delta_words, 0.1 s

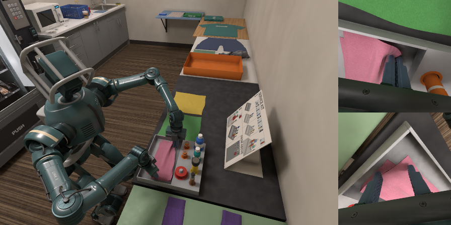R -98 831 523, 18 97 18, -70 0 72, 49. L 23 838 706, -3 99 -10, 97 1 -25, 2. Base. Camera 863, -1 64 77, 100 2 0

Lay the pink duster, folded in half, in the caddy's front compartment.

R right 2 down 6 away 3 L right 0 close 1 B500500500
